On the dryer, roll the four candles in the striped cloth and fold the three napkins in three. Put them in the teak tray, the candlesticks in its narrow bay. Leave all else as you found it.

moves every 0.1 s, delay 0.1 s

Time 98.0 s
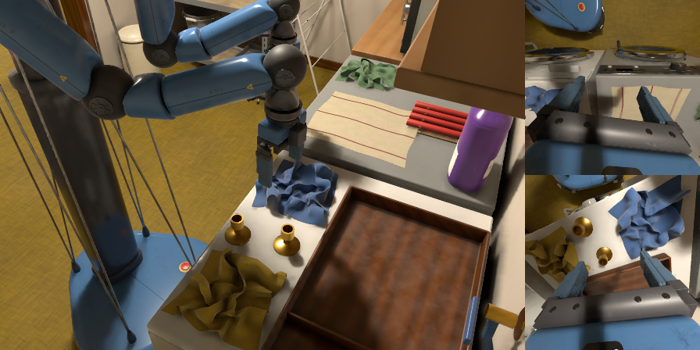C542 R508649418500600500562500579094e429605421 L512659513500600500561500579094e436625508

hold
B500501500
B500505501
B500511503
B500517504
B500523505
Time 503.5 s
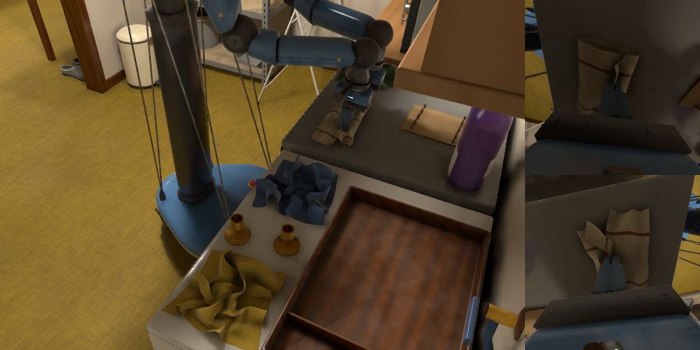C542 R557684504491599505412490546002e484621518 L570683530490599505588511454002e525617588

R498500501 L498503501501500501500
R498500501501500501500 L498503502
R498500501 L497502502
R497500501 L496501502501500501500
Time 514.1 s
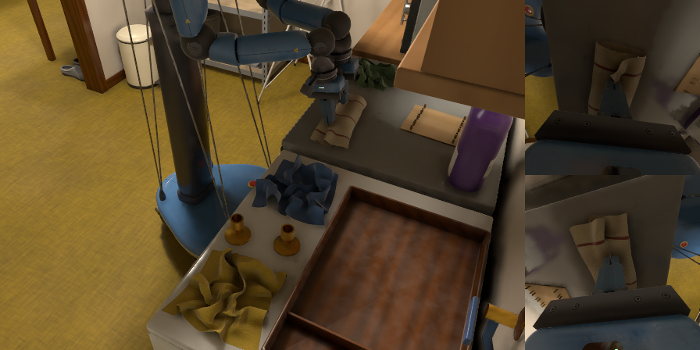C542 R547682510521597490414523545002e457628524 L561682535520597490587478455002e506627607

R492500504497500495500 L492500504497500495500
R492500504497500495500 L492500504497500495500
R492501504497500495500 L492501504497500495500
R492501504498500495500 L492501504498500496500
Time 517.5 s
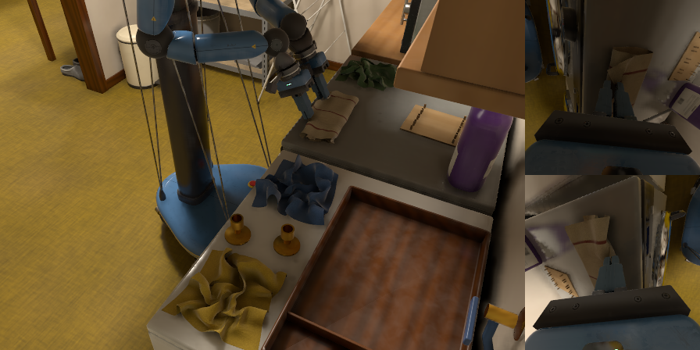C542 R533683517544587477423550540002e428626524 L547682542544587477577450460017e493628631

R496500502 L496501502
R497500502 L496501502
R497501502 L496501502
hold
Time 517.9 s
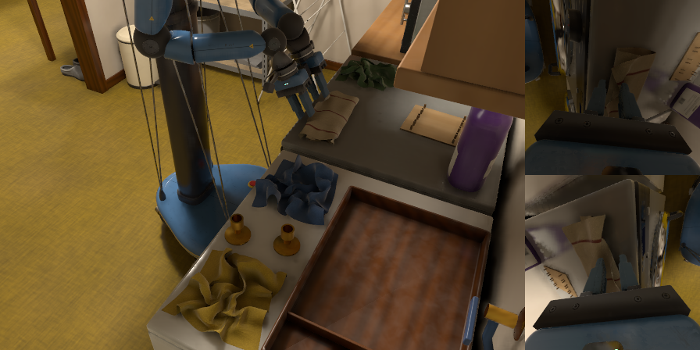C542 R532683517544587477423550540026e427626523 L545683543544587477577450460026e493628632

R499500500
hold
hold
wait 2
R495499502499500499500 L495499503500500501500
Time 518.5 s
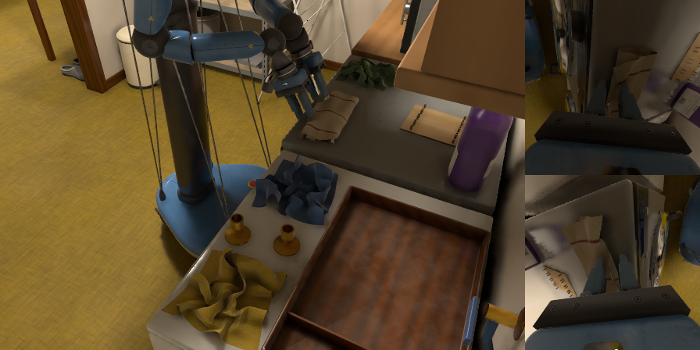C542 R531683518544587477423550540026e426626523 L545683544544587477577450460026e493628632

R491499505499500498500 L491499505501500502500
R490498506499500497500 L490498505501498503500
R491496505498500496500 L492496504501496505500
R493495503497500495500 L496493503500492508500
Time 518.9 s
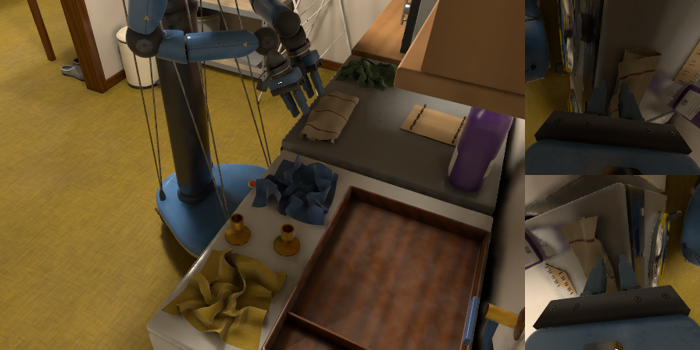C542 R528683520547585475425553539026e422625521 L541682545541589479580454461026e493628634

R496494502497500494500 L500490501500489509500
R498493501497500494500 L502487501500488510500
R499491501497499494500 L504485501500488510500
R499491501498499494500 L505484502500489509500
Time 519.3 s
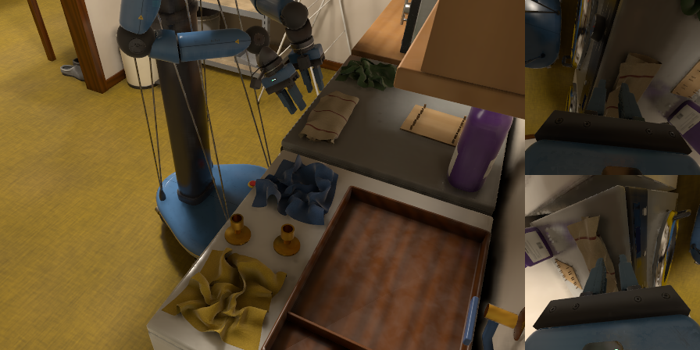C542 R526680520554579471430561537026e418623518 L541678546531594485591466475026e493628630

R499492501498500495500 L505484502500490508500
R499494500498500497500 L504488502500493506500
R500496500499500498500 L503492501500495503500
R500498500 L502496501
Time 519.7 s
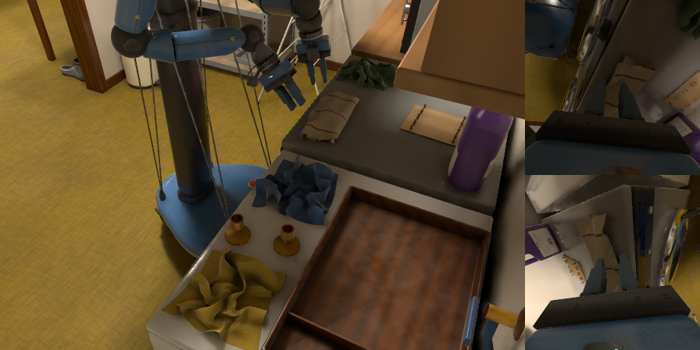C542 R526677521559575470434566534026e415622515 L543672547523597488596476487026e495629625

hold
hold
hold
B496501500
B484503499
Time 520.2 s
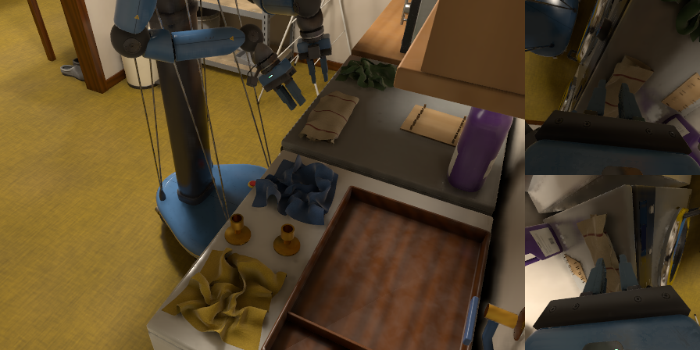C542 R526676521560574470434567534026e415622515 L544671547523597488596476488026e495629624

B468505498
L496498503499500500500 B456507498
B453508498
B459508498
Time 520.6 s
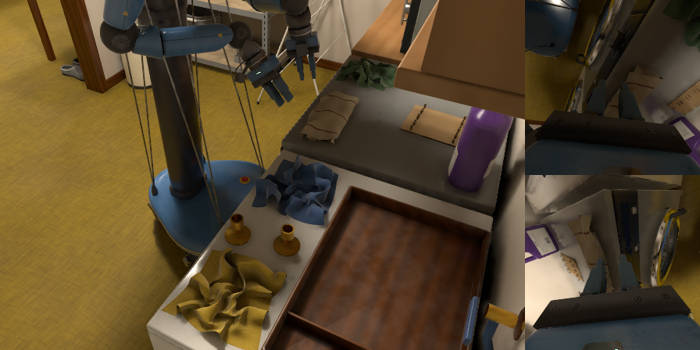C542 R514677529559575470434566535026e405622522 L532671555522597488596477488026e486629631

B472505499
hold
hold
hold
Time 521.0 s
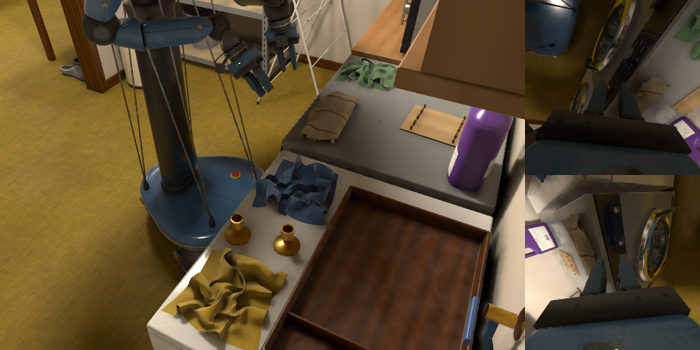C542 R503675536560574469435568534026e394622531 L521670563523596487596475488026e475629640

hold
L497498502
hold
hold
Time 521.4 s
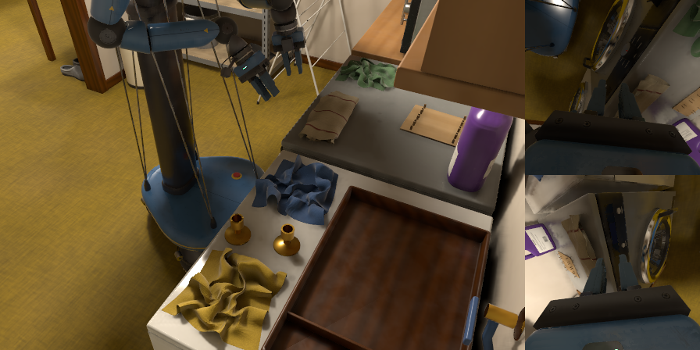C542 R506677534559575469434567535026e395622530 L524671560522597488596476488026e476629638

hold
hold
hold
R501501499500500499514 L505499496500497501540 B500500500
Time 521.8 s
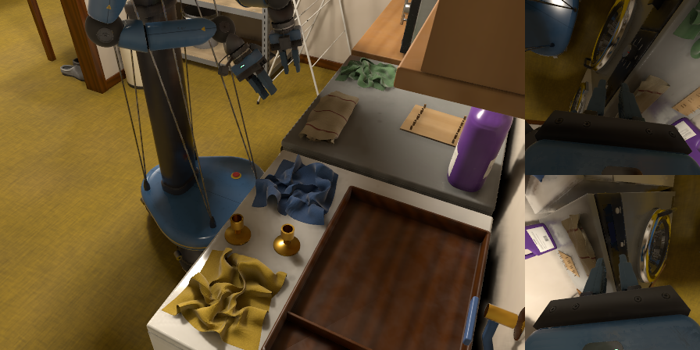C542 R506676535559574469434567535026e395622530 L524671561522597488596476488026e476629639

R501500500499500498500 L509497493499493501540
R501500499498500496500 L514496490498489501540
R503501499497500495500 L518496486497486502540
R506503498497500495500 L522498482497485503540
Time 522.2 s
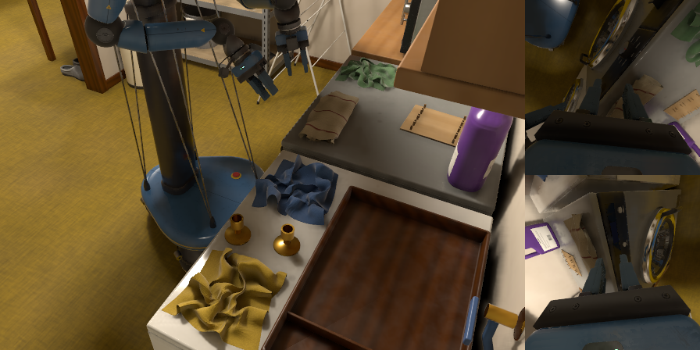C542 R506677534562571468437570534035e395622530 L528670557522597488598478500047e478629634

R508503498497500495500 L524499481498484503536
R507503498497500495500 L524498481498484503500
R506502499497500494500 L522498482497484503500
R506502500497500494500 L521498483497483503500
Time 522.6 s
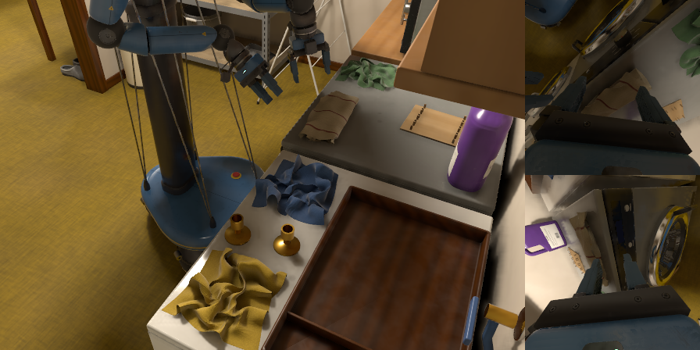C542 R509678533568565464443576530040e396622529 L539669549520597490595483525090e485627623

R506502500497499495500 L521499483497483503500
R507502500497500494500 L522499482497484502500
R508503500497500493500 L522500481497484502500
R509503501496500493500 L521501479497483502500
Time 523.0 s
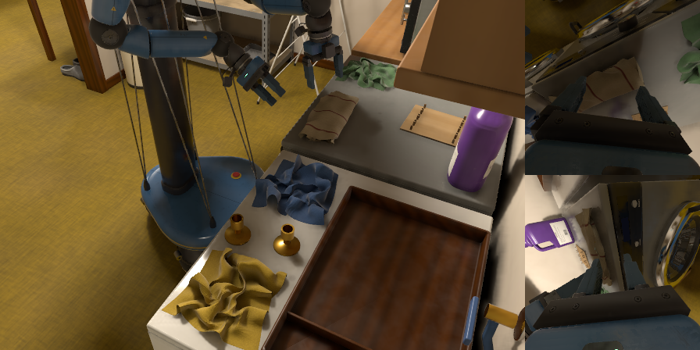C542 R512679534573556462450583526040e397623529 L548669541518598491587488549090e492624613

R509503502496500493500 L520502478497483502500
R509503504496500493500 L519502478496484501500
R509503505496500493500 L518503478496484501500
R511503506497500493500 L517504478497484501500
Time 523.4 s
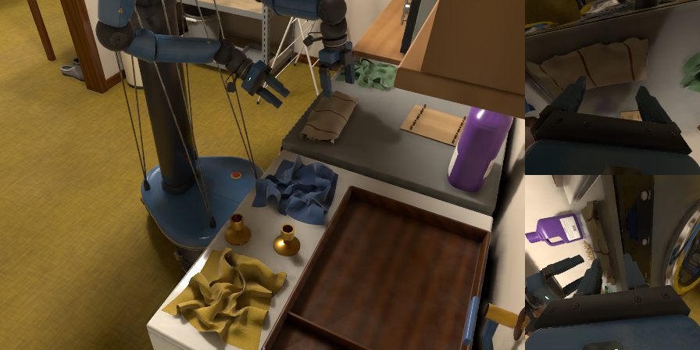C542 R516680534578547459458588522040e401624529 L556670533518598491574493567090e500620604

R512503505497500493500 L517505478497484501500
R514504504496500492500 L516507480496483502500
R516505504496500492500 L515509483496484502500
R521507504495500490500 L514516485498490501500
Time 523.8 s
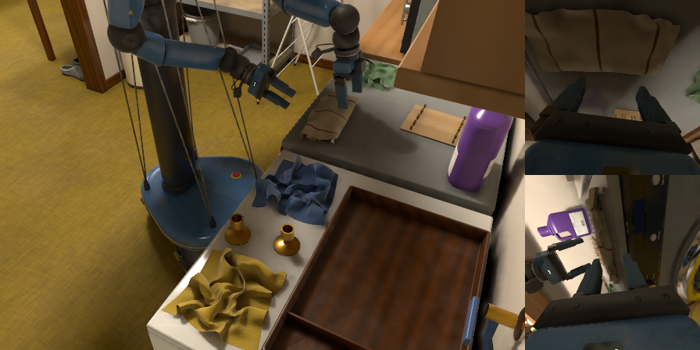C542 R522682537583534456470594516040e408626531 L564673522518598490551499586090e507613594

R525508503494500488500 L513524488
R520506501495500491500 L508526493
R512503498497500496500 L503524498
R505501498 L500518500
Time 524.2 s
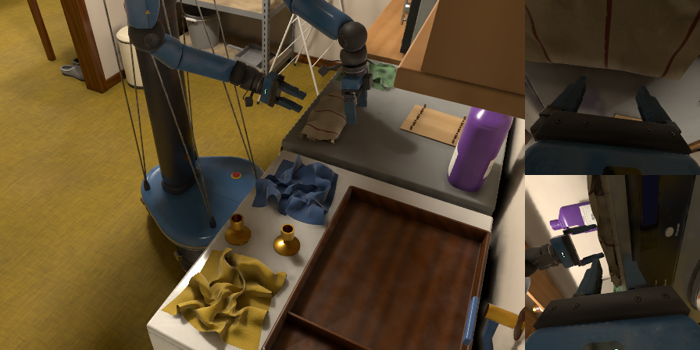C542 R531685537587518454484598508040e420628537 L569683518518598491546500589090e513605586

R501500499 L499512500
hold
R500500500
L500500500
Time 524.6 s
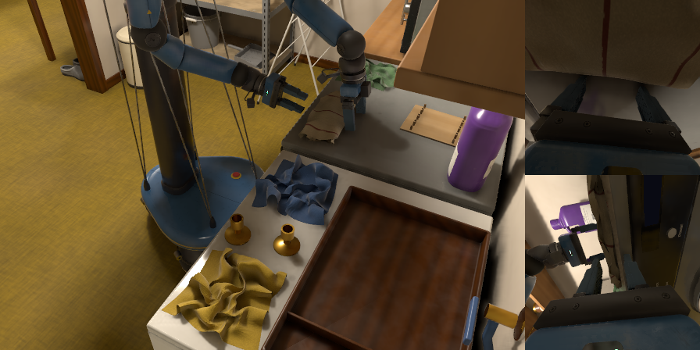C542 R532685537587518454484598508040e421628537 L569688518518598490546500589090e514603584

hold
hold
hold
R500499499500500499506 L498499501
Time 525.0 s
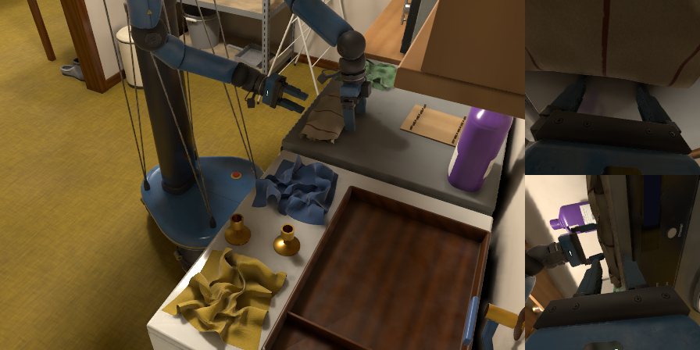C542 R532686537587518454484598508040e422628537 L569688518518598490547500589090e514603584

R501499499
R502498499 L497500502
R502498499 L496500502500499499500
R502498499 L496500502
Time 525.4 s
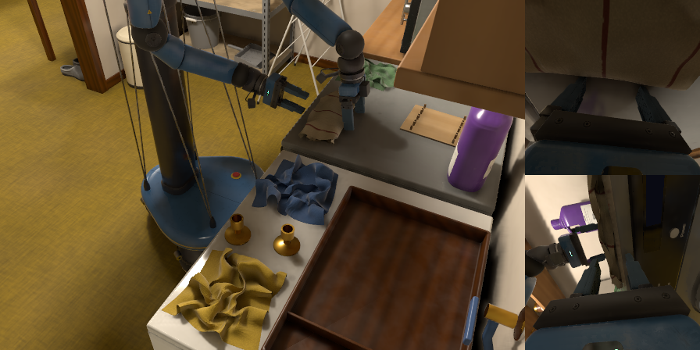C542 R533685537587517454485599508046e422628538 L568688519518598491546500589090e513604585

R502498500 L497499502
L497500502
R501499500 L498500501
hold
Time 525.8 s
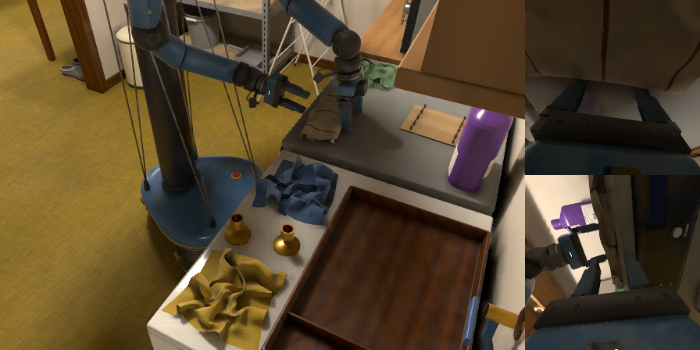C542 R533685536587517454485599508046e422628538 L566688519519598491546500589090e511606587

hold
hold
L499500501
L498499502
L496500502
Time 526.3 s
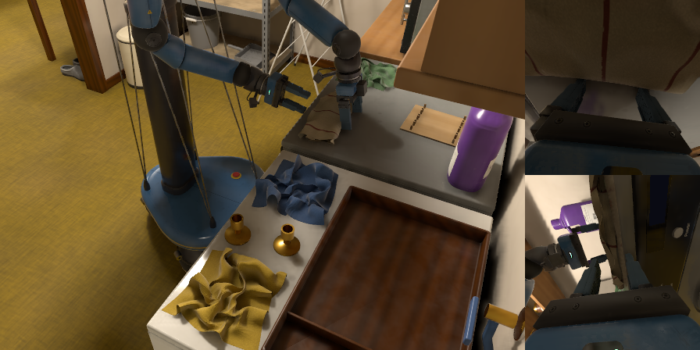C542 R534684536587517454485599508046e422628538 L566688519519598491546500589090e511607587

L495500503
L494500503
L494500503
L494500503
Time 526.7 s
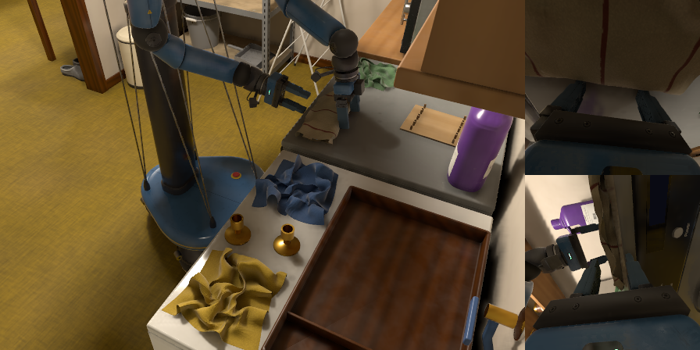C542 R534684536587517454485599508046e422628538 L564688520519598491546500589090e509609589

L494500503
L494500503
L494500503
L494500503
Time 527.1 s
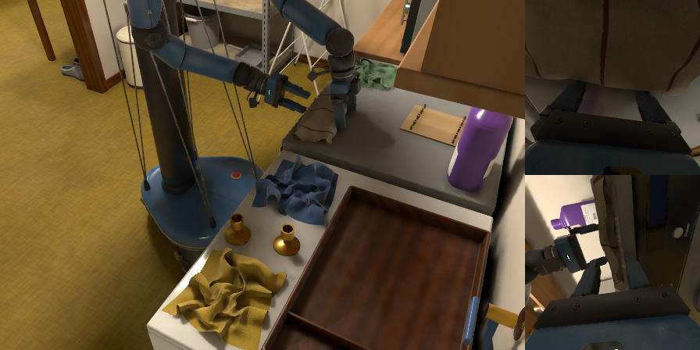C542 R534684536587517454485599508046e422628538 L562688522519598491546500589090e507611591

L495500503
L495500503
L494500503
L495500503
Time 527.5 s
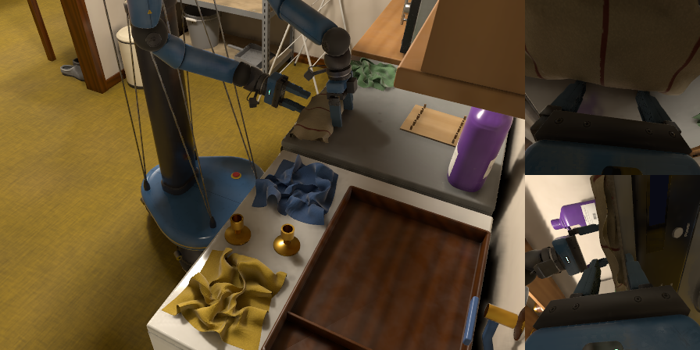C542 R534684536587517454485599508046e422628538 L560688523519598491546500589090e505613593

L496500502
L496500502
hold
hold
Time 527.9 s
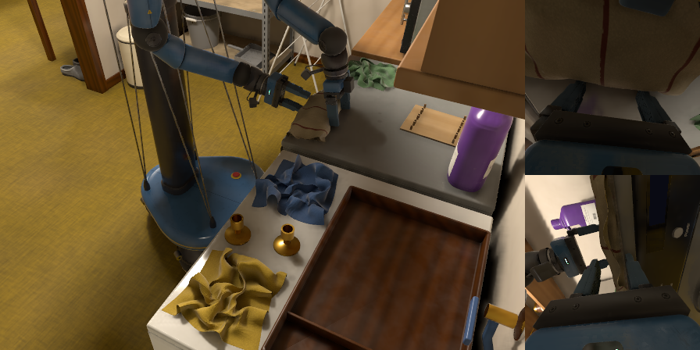C542 R534684536587517454485599508046e422628538 L558688524519598491546500589090e504614595

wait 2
L499500501
L498500501
L496500502
L496500502
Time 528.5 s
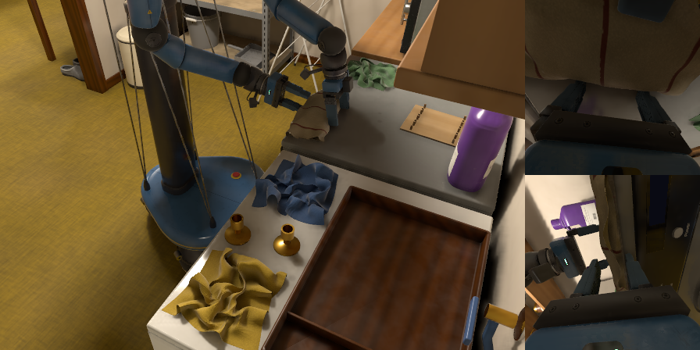C542 R534684536587517454485599508046e422628538 L557688524519598491546500589090e503615595

L495500502
L495500502
L495500503
L496500502
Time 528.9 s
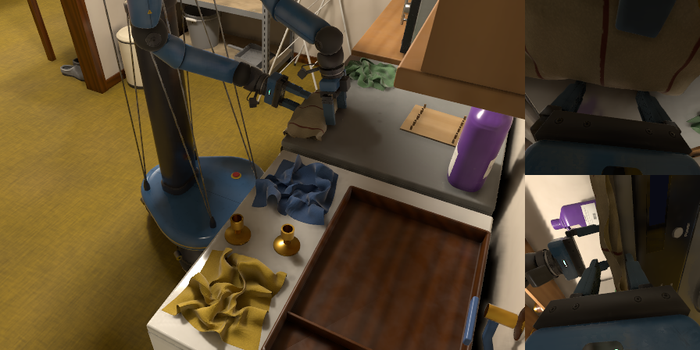C542 R534684536587517454485599508046e422628538 L555688525519598491546500589090e502616597

L496500502
L495500503
L495500503
L495500503
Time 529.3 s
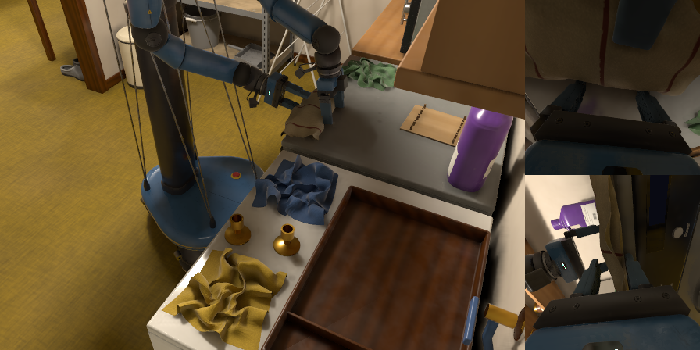C542 R534684536587517454485598508046e422628538 L553688526519598490546500589090e500617598

L495500502
L496500502
L496500502
L496500502
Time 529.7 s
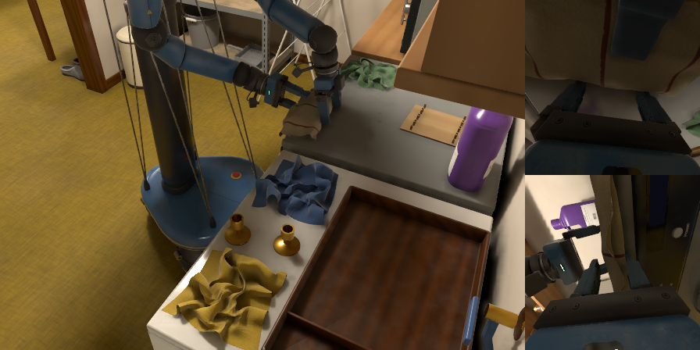C542 R533685536587517454485598508046e422628538 L551688527519598490546500589090e499618600

L497500502
hold
hold
L499500500
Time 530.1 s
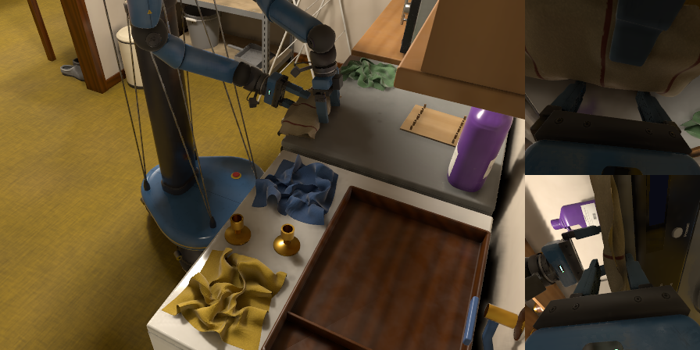C542 R533684536587517454485598508046e422628538 L550688528519598491546500589090e498619601

hold
hold
hold
R500500500500499499493
hold
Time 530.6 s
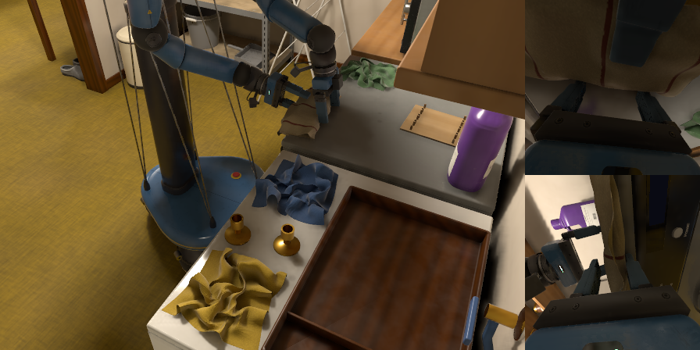C542 R533684536587517454485598508046e422628538 L550688528519598491546500589090e498619601

R499500500500500500500
hold
R500500500
R500500500500500500493
